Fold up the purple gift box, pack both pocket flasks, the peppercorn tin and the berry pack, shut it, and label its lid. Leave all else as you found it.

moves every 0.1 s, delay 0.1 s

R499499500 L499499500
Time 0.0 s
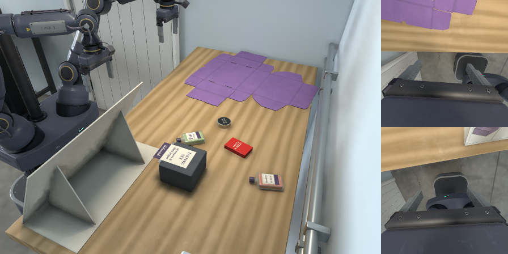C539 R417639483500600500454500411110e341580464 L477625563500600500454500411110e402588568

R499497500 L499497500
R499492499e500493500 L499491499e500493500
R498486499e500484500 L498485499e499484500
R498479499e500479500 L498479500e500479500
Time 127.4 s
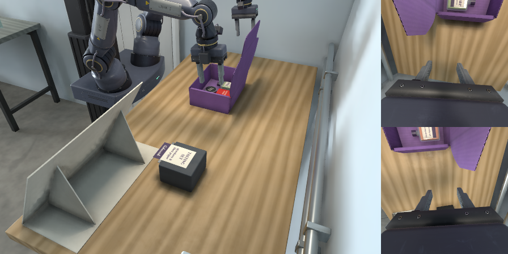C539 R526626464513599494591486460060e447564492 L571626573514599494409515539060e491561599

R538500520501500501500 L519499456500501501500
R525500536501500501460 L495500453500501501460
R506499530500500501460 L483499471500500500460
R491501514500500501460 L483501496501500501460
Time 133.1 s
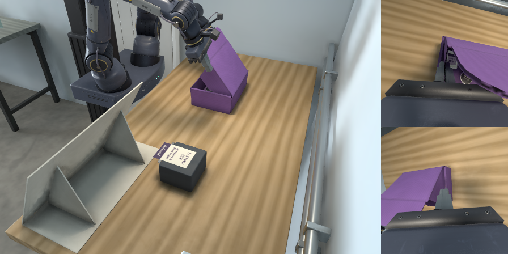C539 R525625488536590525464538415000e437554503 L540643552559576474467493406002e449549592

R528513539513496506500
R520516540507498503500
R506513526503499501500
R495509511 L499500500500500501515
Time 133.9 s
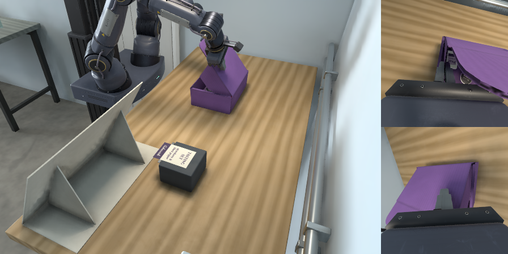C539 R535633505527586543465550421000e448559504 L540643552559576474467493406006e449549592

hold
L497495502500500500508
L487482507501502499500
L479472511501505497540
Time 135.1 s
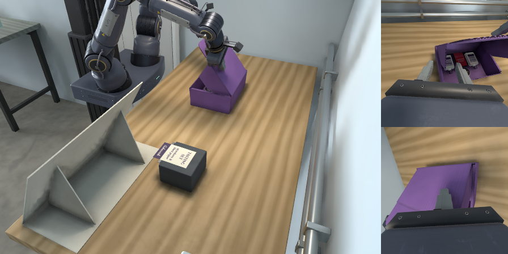C539 R534633505527586543465550421000e448559504 L535633559560559445435496424055e458547634

L500496504497507495500
L499495504497508494500
L499495503497510493500
L498495503497511493500
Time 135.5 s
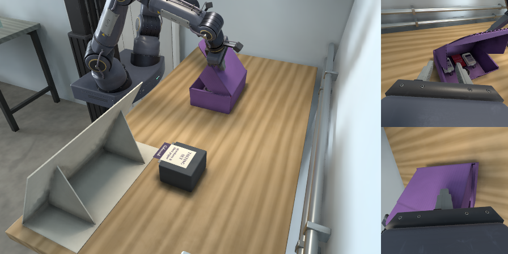C539 R534633505527586543465550421000e448559504 L535631560557551436426499433055e461549641

L498496503496511494500
L498497503496510494500
L500495503496514491500
L501490504493521486500
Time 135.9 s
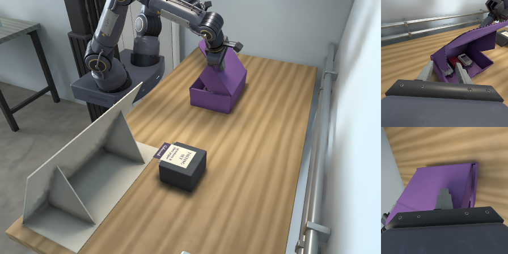C539 R534633505527586543465550421000e448559504 L535629562548539422414505449055e463550640

L502487504491526483500e528502479
L502486502491528482500
L503485499490529481500
L504485497490529481500
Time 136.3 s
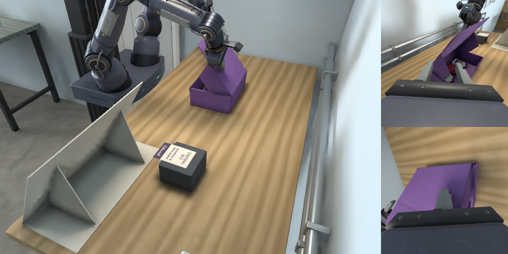C539 R534633505527586543465550421000e448559504 L536624563524521405404522481055e477552631

L503485496490528481500
L503486496490528482500
L503487497489528482500
L502487497489528482500
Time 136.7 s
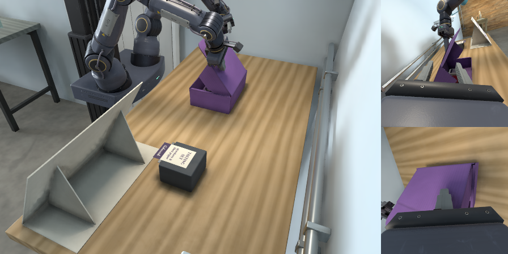C539 R534633505527586543465550421000e448559504 L538618561485505401413547516055e495560623

L498489490491523485500e527521492
L490494473495512492500e510508494
L486497469
L490498481
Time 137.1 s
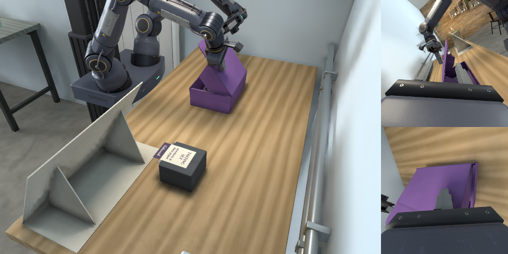C539 R534633505527586543465550421000e447559504 L536615554459500409429563532055e501565620

hold
hold
L496500500500499499465
L493501500500499498460
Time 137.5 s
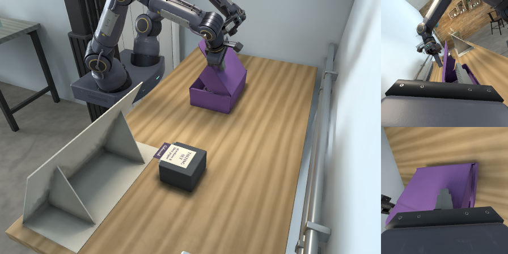C539 R534633505527586543465550421000e447559504 L535615551459500409429563531055e500564619

L494500500500499499460
L497500500500499500460
L499499500500500500460
L500499501500500500471
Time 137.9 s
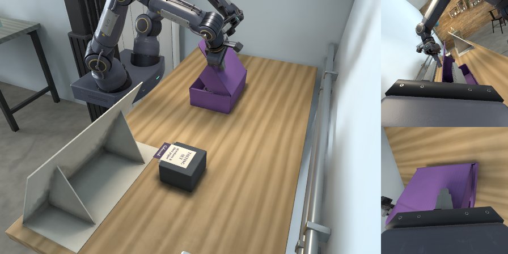C539 R534633505527586543465550421000e448559504 L533615551461500408429564530022e499563620

hold
hold
hold
L497501500499500497500
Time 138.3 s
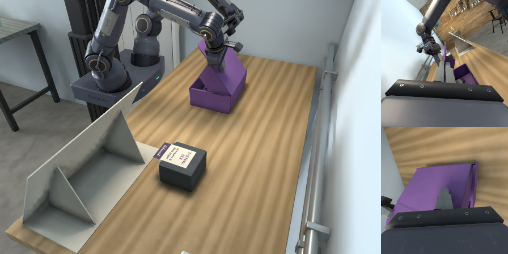C539 R534633505527586543465550421000e448559504 L534615551461500408429564530002e499564620

R498501501500499500500 L492507502492500482500
R496502501 L487515505486500465500
R496503501 L486521505482500457500
R496503501 L488525504480500452500
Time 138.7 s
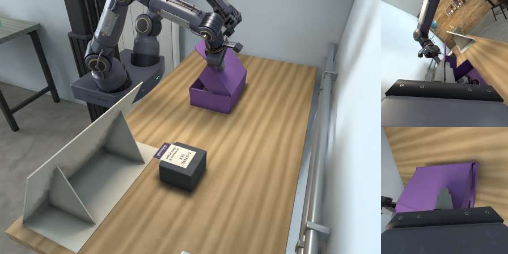C539 R534634505526586543466550421000e447559504 L530619553461500408456588519002e500564622

R496503501 L492526503480500451500
R496504501 L495526502480500452500
R496505502 L497528501480500451500
R495505502 L500527499480499452500e516516498
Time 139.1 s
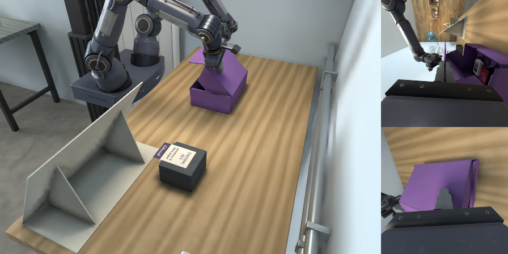C539 R532636506526586543465550421000e447559504 L527631554460499408525596488002e506570623

R495505502 L503525498481499454500e516516497
R496504501 L505520498483499459500
R496504501 L504517498486499465500
R496504501 L503513499490499474500
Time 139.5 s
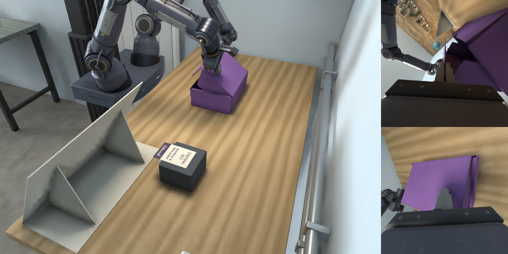C539 R531639506526586543466550421000e446558503 L528641553460500408577554466002e512576623

R495505502 L501513499492499480500
R495506502 L499513500494500485500
R495507502 L497513501495500489500
R496507501 L496512501497499492500
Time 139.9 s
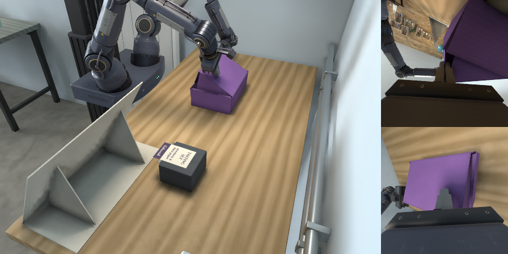C539 R529641507526586543466550421000e445558503 L529647553460500408588527461002e515580623

R496507501 L494511502500499499500
R496506502 L493510502502500505500
R497503501 L495505502502500504500
hold
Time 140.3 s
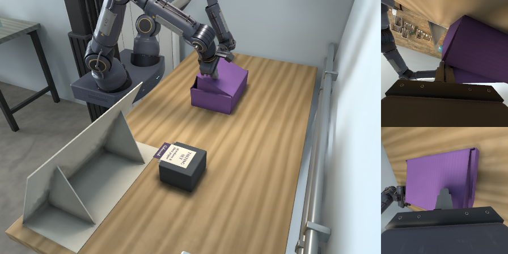C539 R528644508526586543466550421000e445558503 L527651554460500408588527462002e516582623

hold
hold
L499499500500500500500
hold
hold
hold
L499499500500500500514
L499499500500500500507
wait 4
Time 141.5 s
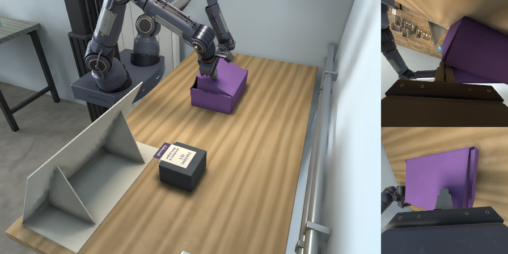C539 R528645508526586543466550421000e445558503 L527651554460500408589526462002e516582623

hold
hold
L500500503501500501500
L502500511
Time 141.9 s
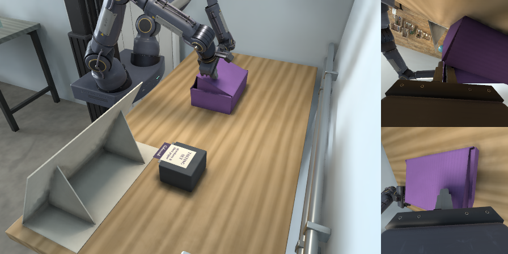C539 R528644507526586543466550421000e445558503 L527651555460500408588527462007e516582623

L505500520500500501506
L509499529
R498501501 L511498531
R496505502 L508498522
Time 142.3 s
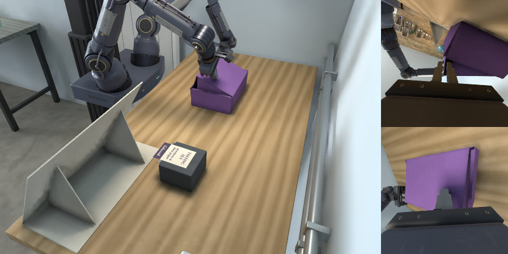C539 R528645508527586543466550421000e445558503 L531651566461500408588528462013e516583628

R494509502 L503499511
R494513502 L501500504
R494514501
R496513501
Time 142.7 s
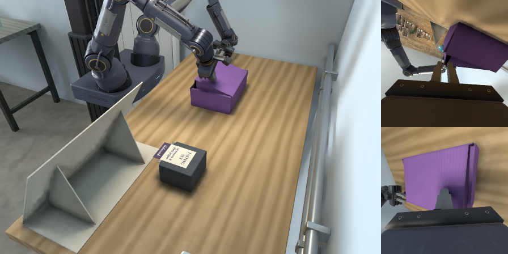C539 R526649508527586543466550421000e446558502 L532651569460500408588528462013e516583630

R496513501
R497512500
R498511500
R498507500
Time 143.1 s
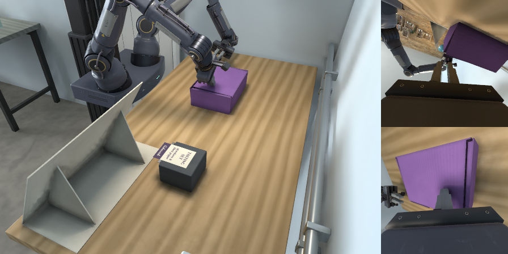C539 R526654509527586543466550421000e447560501 L532651569460499408588528462013e516583630

R499504500 L499499500
hold
hold
R498479497499497500500 L508494492508502491500
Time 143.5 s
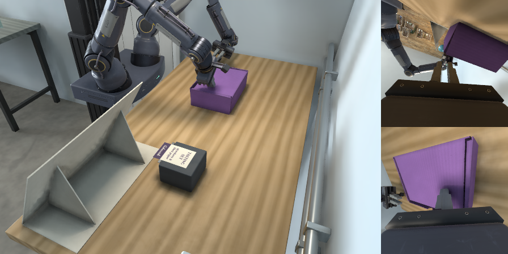C539 R526655509527586543466550421000e448560501 L532651569460499408588528462013e516583630

R496459492497493499500 L518489485516503482500
R490462477492485497500 L520486483518503479500
R485477460488477497540 L522487484518503479500
R484490450487473497540 L523487483518503480500
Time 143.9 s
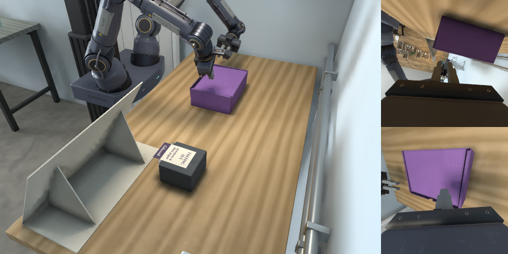C539 R522641499520590538485541410000e442557500 L541646562461533414592511462013e508572623

R484496447486471496540 L522487485517503481500
R482499447486471496540e502505489 L513491491510502487500
R482499447486472496540
R484500449486472496540
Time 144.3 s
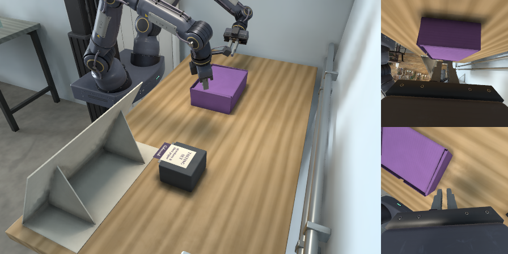C539 R514640472511597524534519408032e441559495 L547643558466553422592500460013e504567619

R484499448486472496540 L499499500500500500500
R484499448486473496540
R484498446486472496540
R484498446486471496532
